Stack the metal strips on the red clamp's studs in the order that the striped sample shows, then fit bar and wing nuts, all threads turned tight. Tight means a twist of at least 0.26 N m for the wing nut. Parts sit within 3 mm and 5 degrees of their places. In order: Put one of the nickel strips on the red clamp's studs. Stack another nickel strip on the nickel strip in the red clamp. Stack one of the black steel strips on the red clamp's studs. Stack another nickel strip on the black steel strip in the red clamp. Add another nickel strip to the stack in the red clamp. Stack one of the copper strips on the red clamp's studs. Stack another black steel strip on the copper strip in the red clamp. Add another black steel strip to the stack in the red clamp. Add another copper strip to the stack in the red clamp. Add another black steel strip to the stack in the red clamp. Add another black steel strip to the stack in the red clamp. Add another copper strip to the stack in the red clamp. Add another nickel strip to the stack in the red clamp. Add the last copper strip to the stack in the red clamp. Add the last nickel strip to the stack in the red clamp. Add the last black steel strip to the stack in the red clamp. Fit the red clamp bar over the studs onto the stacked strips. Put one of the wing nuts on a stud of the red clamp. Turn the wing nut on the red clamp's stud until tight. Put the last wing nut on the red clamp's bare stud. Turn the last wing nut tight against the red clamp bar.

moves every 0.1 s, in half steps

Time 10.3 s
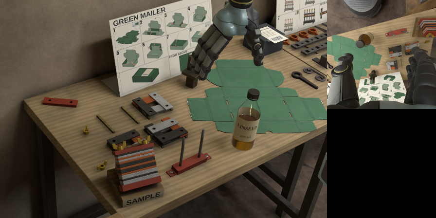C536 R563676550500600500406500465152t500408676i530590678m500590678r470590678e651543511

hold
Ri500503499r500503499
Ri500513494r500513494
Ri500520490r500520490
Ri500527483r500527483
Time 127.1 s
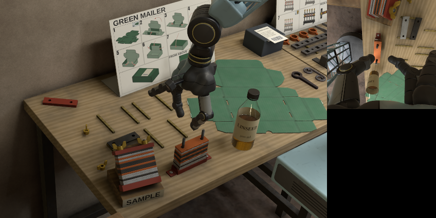C536 R536708529495600499437497578036t500469676i530624658m500529678r470621661e622557514

R419536522494496502500r500505496
R416562521r500505496
R418566520497498503500i500503497r500503497
R420566520497498503500
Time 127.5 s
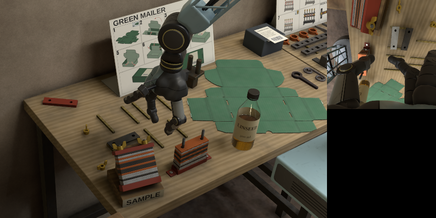C536 R519720534495600496436500577036t500469676i530622659m500529678r470623658e604565522

R423566521495498504500
R426570520495496504500r500503497
R436570517
R458564512499498504500r500504496
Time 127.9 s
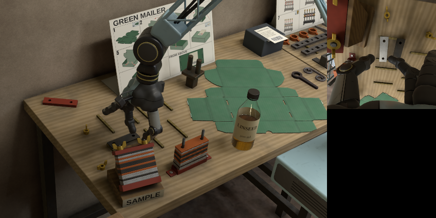C536 R504734538494600493434501575036t500469676i530622659m500529678r470622660e587577531

R480550504
R496528501499500504500
Rr500503497
hold
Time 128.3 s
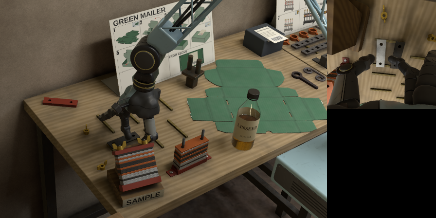C536 R503739538492599493434500575036t500469676i530622659m500529678r470622660e582581533

Rr500503497
hold
hold
R504520499499498498500r500503497
R506538498
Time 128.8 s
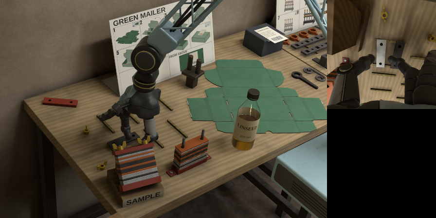C536 R503740538492599492434501575036t500469676i530622659m500529678r470621661e581581534

R504544499
R502532499t500501500i500502498m500499500r500505496
R502520499t500504500m500495500
R500512500t500508500m500492500
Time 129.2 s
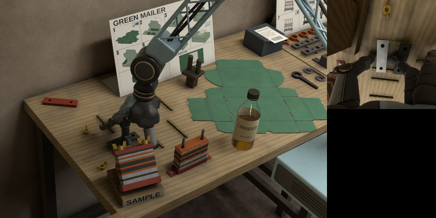C536 R504747538493599492433501574035t500470676i530622660m500528678r470623659e578585535

R500510500t500504500m500497500
R499512503t500507498i500501499m500490497r500499501
Rt500514496i500498502m500480493r500494505
Rt500519494i500494505m500474490r500493506
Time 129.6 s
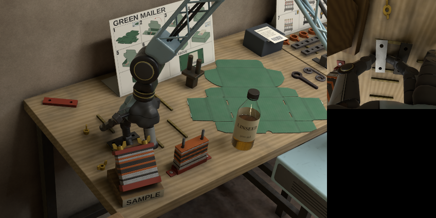C536 R504747538494599492433502574025t500473675i530620661m500521676r470623659e577585535

Ri500492506m500477491r500493506
Ri500492506r500492506
R499506503i500494505r500492506
R499486503i500493504r500492506
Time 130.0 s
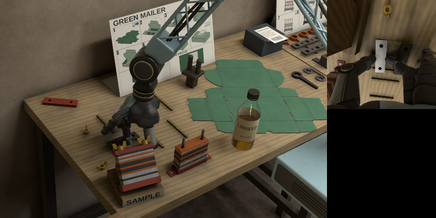C536 R504747538494599491433503574024t500473675i530612668m500520676r470613667e577586536

R499458503i500496503r500492505
R500420500503502501500t500518494r500495503
R506394498501504502500
R522390495501504502500r500496502
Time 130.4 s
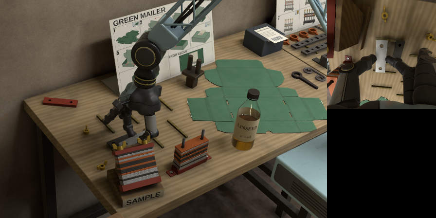C536 R504736538493599493434501575023t500474675i530607671m500521677r470606671e586578532

R544398492500504500500
R571420485499504498500r500495502
R592444480499504498500r500496502
R605462479500504500500r500495502
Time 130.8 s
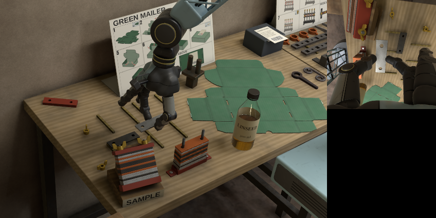C536 R517716535492599493437501577023t500474675i530608671m500521677r470600674e604565525

R608470477500504500500r500495502
R611484479499504498500
R603498479
R571520485499502498500
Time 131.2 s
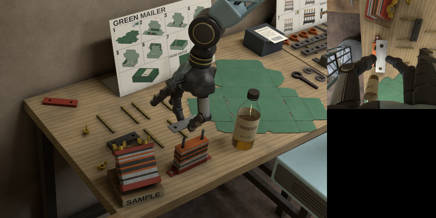C536 R540712530491599493439500579023t500474675i530608671m500521677r470596676e622558517

R534536493499502498500
R508532499
hold
R502498499
